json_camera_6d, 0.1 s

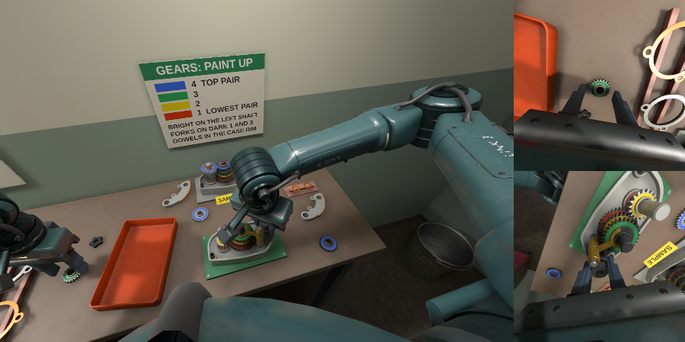R 19 119 487, 11 56 82, -89 -31 33, 26. L -408 210 461, 0 72 69, -99 7 -8, 49. Base. Camera 498, 0 -72 -69
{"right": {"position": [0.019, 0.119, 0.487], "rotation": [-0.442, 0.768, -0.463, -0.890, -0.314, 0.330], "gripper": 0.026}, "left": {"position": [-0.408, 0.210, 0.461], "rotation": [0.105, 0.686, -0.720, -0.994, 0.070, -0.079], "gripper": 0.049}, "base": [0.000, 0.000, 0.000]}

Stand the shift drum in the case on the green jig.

{"right": {"position": [0.019, 0.122, 0.487], "rotation": [-0.442, 0.768, -0.463, -0.890, -0.314, 0.330], "gripper": 0.000}, "left": {"position": [-0.409, 0.214, 0.463], "rotation": [0.106, 0.686, -0.720, -0.994, 0.070, -0.080], "gripper": 0.049}, "base": [0.000, 0.000, 0.000]}
